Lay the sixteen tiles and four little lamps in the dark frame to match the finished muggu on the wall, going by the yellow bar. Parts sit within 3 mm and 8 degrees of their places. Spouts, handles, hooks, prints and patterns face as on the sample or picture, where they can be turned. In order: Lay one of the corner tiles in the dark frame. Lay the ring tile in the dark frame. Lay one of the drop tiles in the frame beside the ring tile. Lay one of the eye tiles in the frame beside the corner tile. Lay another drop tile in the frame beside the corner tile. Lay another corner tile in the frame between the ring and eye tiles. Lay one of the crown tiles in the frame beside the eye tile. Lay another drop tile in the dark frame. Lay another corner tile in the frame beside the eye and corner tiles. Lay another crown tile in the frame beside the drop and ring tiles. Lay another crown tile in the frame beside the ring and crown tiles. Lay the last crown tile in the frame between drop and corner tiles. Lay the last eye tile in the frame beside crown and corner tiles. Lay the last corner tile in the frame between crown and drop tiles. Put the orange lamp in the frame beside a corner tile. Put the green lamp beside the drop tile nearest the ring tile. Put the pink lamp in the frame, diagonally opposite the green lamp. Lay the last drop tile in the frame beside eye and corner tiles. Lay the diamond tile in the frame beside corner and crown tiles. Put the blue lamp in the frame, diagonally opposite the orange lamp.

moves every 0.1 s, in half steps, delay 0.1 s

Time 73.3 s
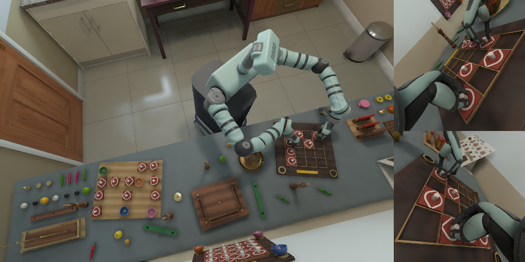C569 R627788337503600500583497445009t512528605i520550605m506549606e542729313 L672787349497600498531503595008t512472605i520451606m505450605e668740443

R498454500502496500500t500494500i500506500m500507500e496470499 L496454499t501506500i500493500m500494500e501474494
R495438495500484500500t500491500i500509500m500510500 L489430492502494498500t501509500i500489500m500490500
R493432483500472500500 L481416479501488496500m500493500
R491436469500466502500 L468420460502486498500i500495499
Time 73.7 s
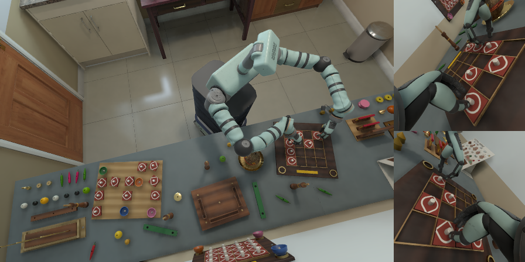C569 R627778336503600500588497452023t512521605i520557605m506557606e538722312 L671776347498600498528502596023t512478605i520443606m505442605e669731441

R490442459500466502500 L456434446502484498500
R490448449500466500500 L452444438502484498500m500499500
R490452445500464500500 L455452440502486498500
R489456443498464502500 L463464453502490498500
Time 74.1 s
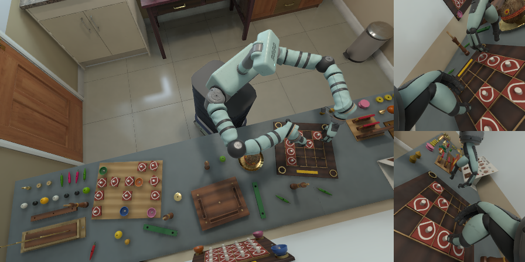C569 R625766326502600501597498476029t512518605i520560605m506560606e529719309 L662763335499600500516500599029t512481605i520440605m505440605e664724429

R489458443498464502500 L473474468500494498500
R489460443498466500500 L486484486
R490464449500468500500
R492470461500474502500
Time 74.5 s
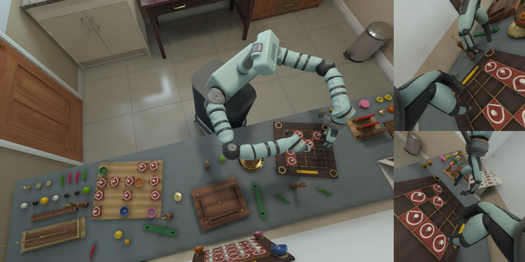C569 R623757313501600501600499503029t512518605i520560605m506560606e526720308 L657759329500600500512500599029t512482605i520440605m505440605e662722425

R496478472498482500500 L498498502
R498488486498492500500
hold
hold
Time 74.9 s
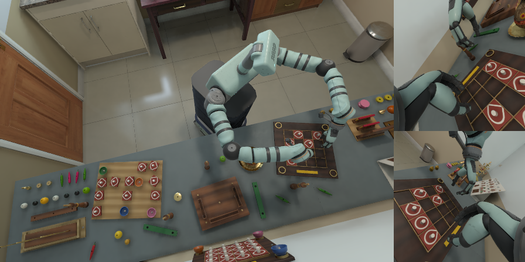C569 R622754308500600501599500514029t512518605i520560605m506560606e527721308 L657759329500600500513500599029t512482605i520440605m505440605e662722425

hold
L498496502500498500500
hold
R499498504
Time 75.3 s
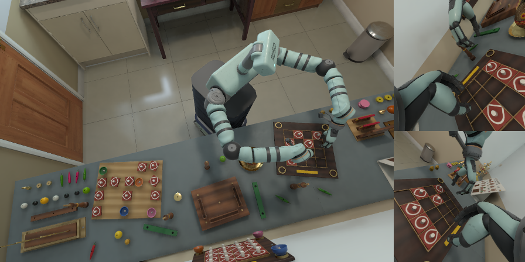C569 R622754308500600501599500514029t512518605i520560605m506560606e527721308 L657759329500600500512500599029t512482605i520440605m505440605e662722425

hold
hold
hold
B500498498
B498492490
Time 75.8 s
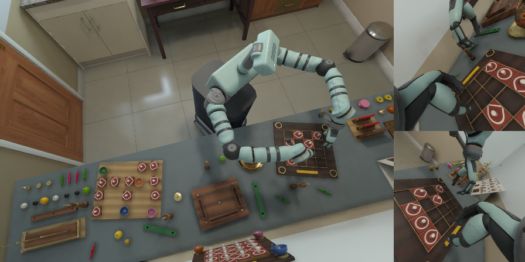C569 R622754308500600501599500513029t512518605i520560605m506560606e527721308 L657759329500600500512500599029t512482605i520440605m505440605e662722424

B496482479
B493473468
R487496494 B491465457
B488457448
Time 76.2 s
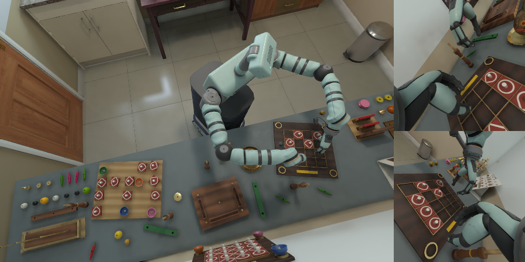C569 R604754297500600501600500506029t512518605i520560605m506560606e503721304 L641759315500600500519500598029t512482605i520440605m505440605e649721407

B486450441
B485445434
B483442428
B482438424
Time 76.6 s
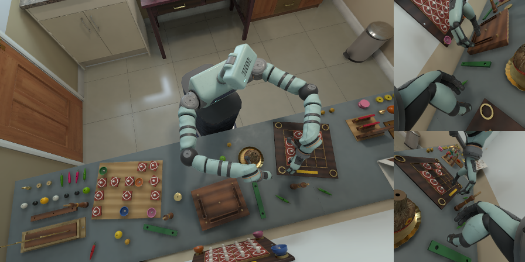C569 R553754276500600501599500487029t512518605i520560605m506560606e454721302 L593759287500600500538500593029t512482605i520440605m505440605e617721374

B482436423
B481437423
B481438424
B483440427
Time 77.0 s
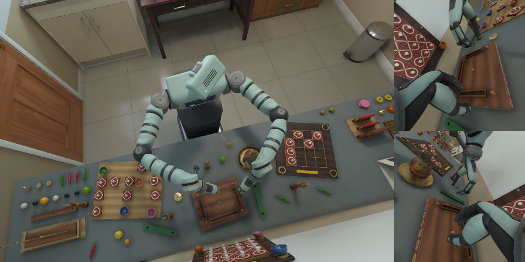C569 R486754264500600501593500464029t512518605i520560605m506560606e396721313 L527759265500600501558499581029t512482605i520440605m505440605e572721345

L503496506 B484444432
B485449438
B488456446
B490463455
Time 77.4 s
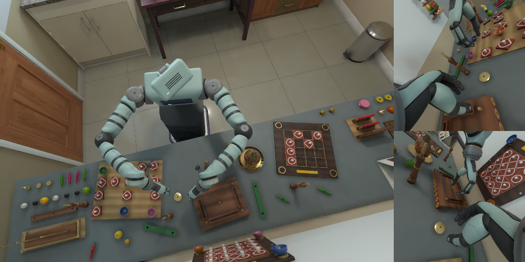C569 R427754267501600501584500446029t512518605i520560605m506560606e352721331 L467759260501600500574499568029t512482605i520440605m505440605e530722329

B493471465
B495480475
B497489486
hold
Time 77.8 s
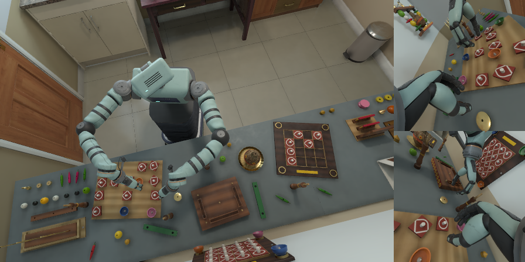C569 R400754272501600500578500438029t512518605i520560605m506560606e335721342 L439759262501600500580499560029t512482605i520440605m505440605e512722325

hold
hold
hold
hold
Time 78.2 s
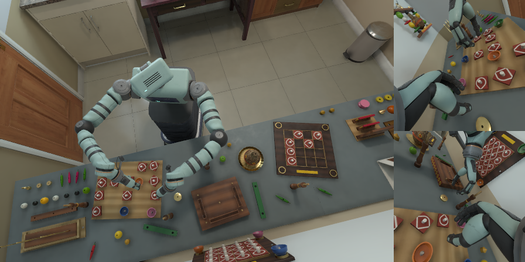C569 R400754272500600501578500438029t512518605i520560605m506560606e335721342 L440759262500600500580500560029t512482605i520440605m505440605e512722325

hold
hold
hold
R504506512500494500500 L490500501500498500500
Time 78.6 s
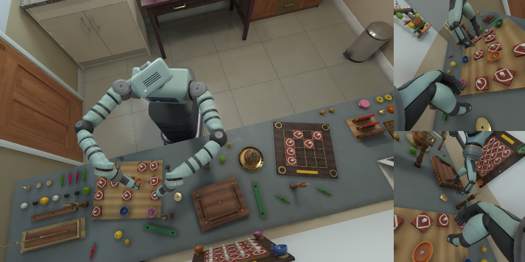C569 R400754273500600501578500438029t512518605i520560605m506560606e335721342 L439759262500600500580500560029t512482605i520440605m505440605e512722325

R508516523500486500500 L478504499500496500500
R511528535500476500500 L465506495500492500500
R517536544500470500500 L454510493500490500500
R517540548500468500500 L446514492498490500500
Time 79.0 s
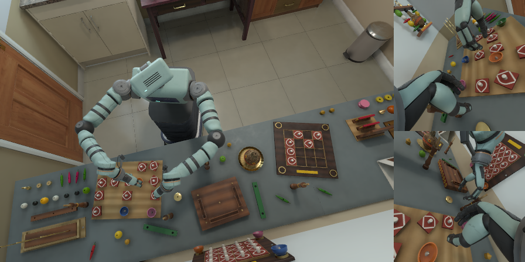C569 R402759278500600500586500449029t512518605i520560605m506560606e332725343 L434760261500600501577499564029t512482605i520440605m505440605e505722323

R517542548500468500500 L444518490498488500500
R519540548500466500500 L446526492498486500500
R520542550500466500500 L454538493498488500500
R520542550500468500500 L469548497500488500500
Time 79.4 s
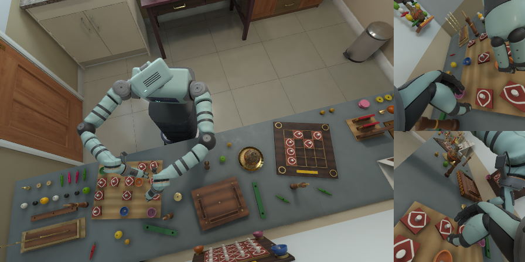C569 R406769288500600500596500472029t512518605i520560605m506560606e331732343 L421766258501600500571500570029t512482605i520440605m505440605e494725321

R519540548500468500500 L484554498500488502500
R517538546500468500500 L494550501
R516536542500470500500 L501542504498498500500
R513526532502478500500 L501530504
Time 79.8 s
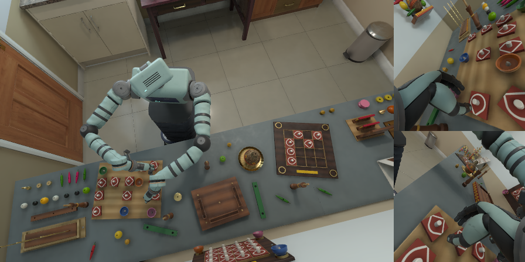C569 R410779298500600499600500496029t512518605i520560605m506560606e331739344 L418778257500600500566500575029t512482605i520440605m505440605e491730321

R510516525502484500500 L501520504
R504508514 L503510504
hold
hold
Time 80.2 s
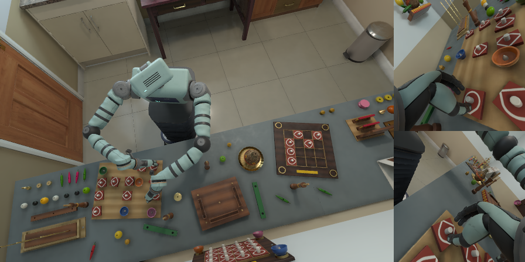C569 R411782302500600500600500506029t512518605i520560605m506560606e331741344 L418783258500600500566500575029t512482605i520440605m505440605e491732321

hold
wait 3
R503510504t501507500i500495500m500494500 L500508502t500493499i500504500m500505500e490504500
R503522504 L500520502
R500524502t500507500i500494500m500494500 L500520502t500494500m500505500
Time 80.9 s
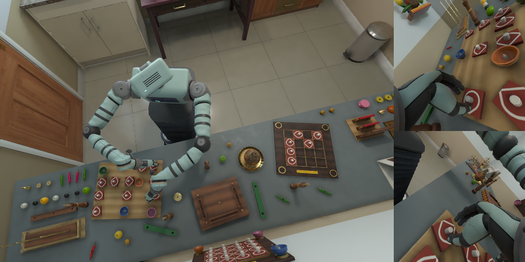C569 R412784302501600500600499506024t513521605i520558606m506557606e332743344 L418784257500600500566500575024t512479605i520442605m505442605e491733321

R500518502t500506500i500494500m500494500 L500516502t500496500i500504500m500505500
R502508502t500505500i500494500m500494500 L501508504t500497500i500504500m500505500
Rt500505500i500494500m500494500 Lt500496500i500504500m500505500
Rt500506500i500494500m500494500 Lt500496500i500504500m500505500
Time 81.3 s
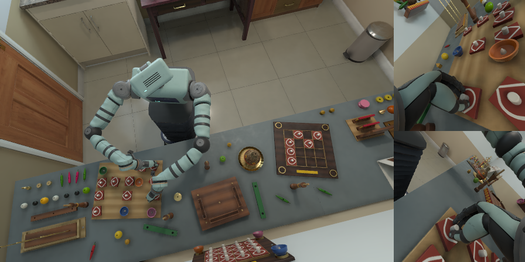C569 R412788302500600500600499506010t513528605i520551606m506550606e332744344 L418788257500600500566500575014t512474604i520446605m505448605e491734321

Rt500501499i500498499m500496499 Lt500496500i500504500m500505500
Rt500506498i500498499 Lt500496500i500504500m500505500
R500494502t501510496i499496498m499496497 L500494502t500501500i500504500m500501500
R500476502t501510497i499497499m499497498 L502478502t500497499i499500500m500501499
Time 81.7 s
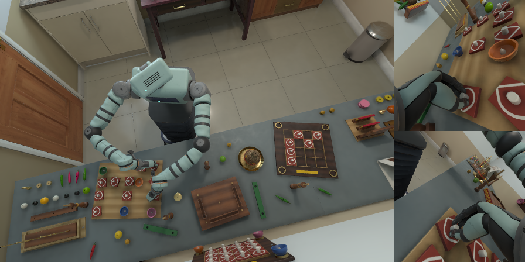C569 R412788302500600500600500506007t513529605i520549605m506548606e332744344 L418788257500600500566500575007t513471605i520450605m505452606e491734321

R500454502t501507498m500498498 L503458504500498500500t501492497i499501499m500503498
R500440502498510500500m500498499 L503440506500492500500t501491497i499501499
R498436498500520500500t500506498e494456499 L505430505500484500500t501494498
R493438491500526500500 L510430511500476500500t500495499i500503499
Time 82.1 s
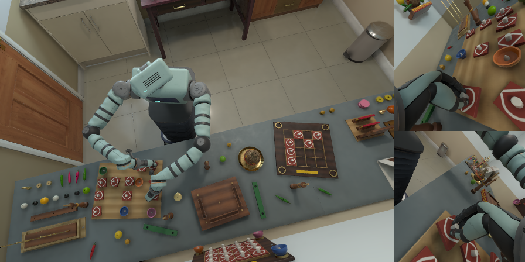C569 R412778302500600500600500500006t513530604i520549606m505548605e330737344 L418778257500600500563500578006t513469604i520449605m505453605e492727321

R489446481500532500500 L517438516500470500500
R486454474500536500500 L527446520500468500500i499504499
R483460470500536500500t501507498 L534452523500468500500t500494498
R483464466500534500500i500496498 L536458527500468500500t500493498m500503499e524456511
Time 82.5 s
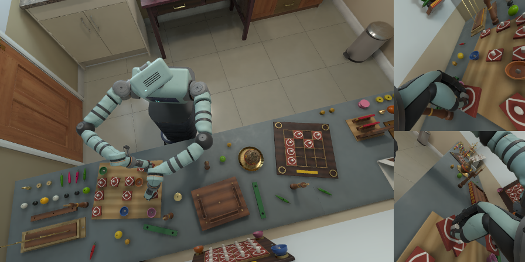C569 R409768297500600500597500476006t513530604i520549606m505548605e328729345 L422766261500600500544500590006t513470604i520450605m505453605e497717322

R481468464500534500500 L537464529500472500500i499504499
R478470463500534500500m500497499 L528472524502478500500i499505499
R478472461498534500500i499496499 L518480515502484500500t500493498
R476472461498536502500 L511490508
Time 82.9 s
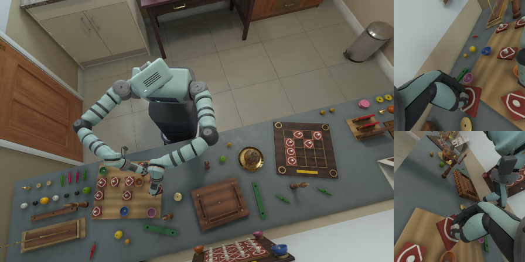C569 R404761288500600500587500452006t513530604i521549605m505548605e328724346 L429759265500600500526500597005t513469604i520450606m505453605e502710325

R478472461500536502500t501508498i499495499m500496498
R480474463500532500500
R481476466498530500500 L500496502
R484480474498524500500
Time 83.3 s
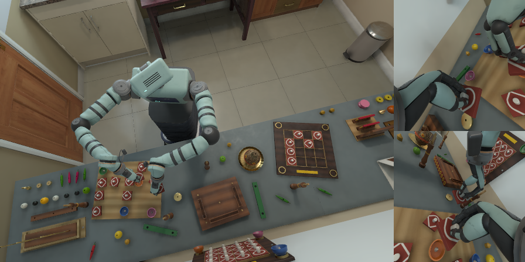C569 R399756279500600501572501431006t513530605i521549605m506548605e329720346 L430759266500600500524500597005t513469604i520450606m505453605e502709325

R489484483498516500500
R495490493498508500500
hold
hold
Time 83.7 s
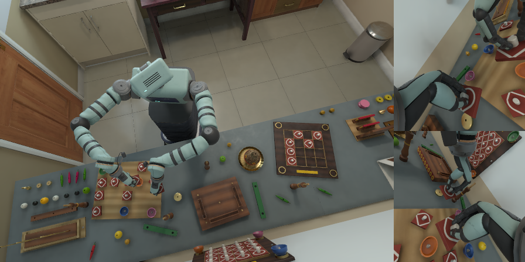C569 R397754276500600500564500423006t513530605i521549605m506548605e330718345 L430759266500600500524500597005t513469604i520450606m505453605e502709325

hold
B500502501
B501507505
B502515511
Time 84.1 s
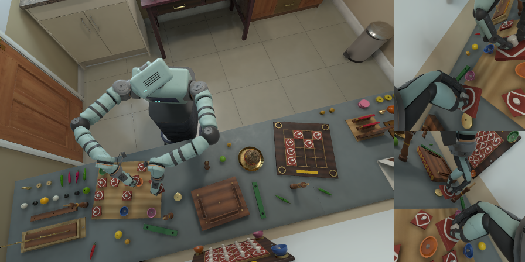C569 R398754275500600500565500424006t513530605i521549605m506548605e331718345 L431759266500600500523500597005t513469604i520450606m505453605e504709325

R508496501500502502500 B502524516
B503532522
R509496503 B504539527
B504546531
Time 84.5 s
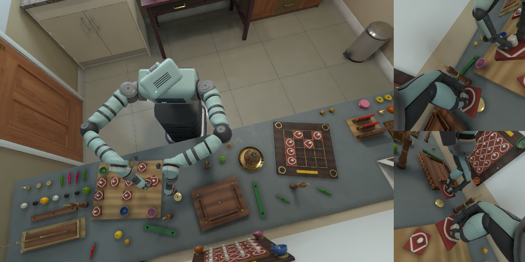C569 R422754271500600500569500428006t513530605i521549605m506548605e351718336 L456759264500600500517500599005t513469604i520450606m505453605e524709327

B504552535
B505556539
B505561543
B505565545
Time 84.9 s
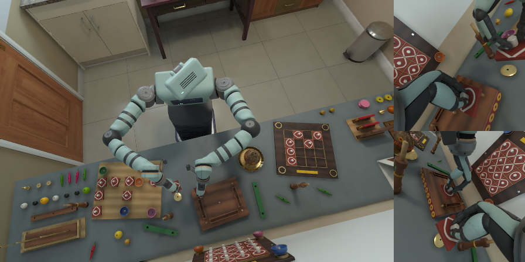C569 R466754267500600500577500436006t513530605i521549605m506548605e388718323 L500759264500600500505500600005t513469604i520450606m505453605e560709335

B505567547
B505569548
B505569548
Rt502509497i498495498m500497499 B505569548
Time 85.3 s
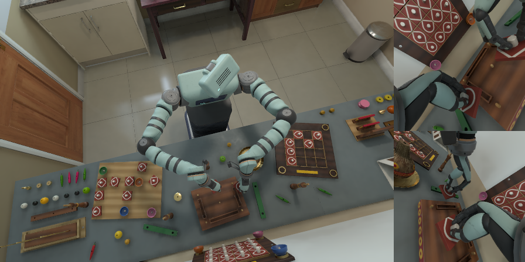C569 R520754270500600500586500448006t513530605i521549605m506548605e434718314 L555759271500600500491500600005t513469604i520450606m505453605e603709351

B504567547
B504565545
B505562542
B505558540
